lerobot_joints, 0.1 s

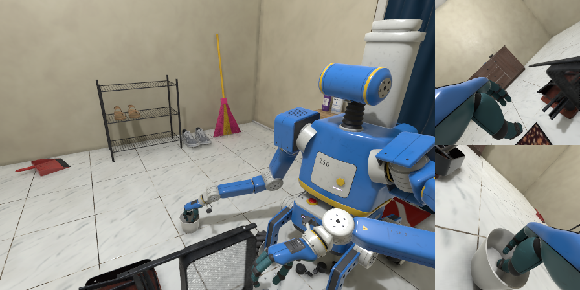R joints -6 19 24 82 1 -42 27, 440 -572 55, 9 -10 -99, 70 -70 14, 5, tips 15 32 124, 16 62 125, 6 44 73. L joints 63 71 -67 124 26 -51 74, 602 128 424, 40 -13 -91, -86 28 -42, 50, tips 15 -15 124, 22 -79 125, 4 -80 125. Torso joints 16. Base. Camera 956 411 983, -54 -74 -40, -81 59 0
{"right_j1.pos": -6.3, "right_j2.pos": 18.6, "right_j3.pos": 23.7, "right_j4.pos": 82.0, "right_j5.pos": 0.6, "right_j6.pos": -42.3, "right_j7.pos": 26.8, "right_grip.pos": 6, "right_thumb_x.pos": 15.1, "right_thumb_y.pos": 32.3, "right_thumb_z.pos": 124.4, "right_index_x.pos": 15.6, "right_index_y.pos": 61.6, "right_index_z.pos": 125.3, "right_middle_x.pos": 6.3, "right_middle_y.pos": 43.8, "right_middle_z.pos": 73.1, "left_j1.pos": 63.2, "left_j2.pos": 70.7, "left_j3.pos": -66.6, "left_j4.pos": 124.0, "left_j5.pos": 26.3, "left_j6.pos": -50.5, "left_j7.pos": 73.8, "left_grip.pos": 52, "left_thumb_x.pos": 15.2, "left_thumb_y.pos": -14.5, "left_thumb_z.pos": 124.0, "left_index_x.pos": 21.5, "left_index_y.pos": -78.9, "left_index_z.pos": 125.2, "left_middle_x.pos": 4.2, "left_middle_y.pos": -79.7, "left_middle_z.pos": 124.9, "t1.pos": 15.7, "forward.pos": 0.0, "left.pos": 0.0, "turn_left.pos": 0.0}

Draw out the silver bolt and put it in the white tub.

{"right_j1.pos": -8.0, "right_j2.pos": 19.5, "right_j3.pos": 24.3, "right_j4.pos": 90.6, "right_j5.pos": 2.6, "right_j6.pos": -49.8, "right_j7.pos": 26.2, "right_grip.pos": 6, "right_thumb_x.pos": 15.0, "right_thumb_y.pos": 32.4, "right_thumb_z.pos": 124.3, "right_index_x.pos": 14.7, "right_index_y.pos": 62.1, "right_index_z.pos": 125.1, "right_middle_x.pos": 6.0, "right_middle_y.pos": 43.8, "right_middle_z.pos": 74.3, "left_j1.pos": 63.2, "left_j2.pos": 70.7, "left_j3.pos": -66.6, "left_j4.pos": 124.0, "left_j5.pos": 26.3, "left_j6.pos": -50.5, "left_j7.pos": 73.8, "left_grip.pos": 52, "left_thumb_x.pos": 15.7, "left_thumb_y.pos": -15.1, "left_thumb_z.pos": 124.0, "left_index_x.pos": 21.6, "left_index_y.pos": -79.1, "left_index_z.pos": 125.2, "left_middle_x.pos": 4.2, "left_middle_y.pos": -79.6, "left_middle_z.pos": 124.9, "t1.pos": 15.7, "forward.pos": -0.1, "left.pos": 0.1, "turn_left.pos": 0.0}
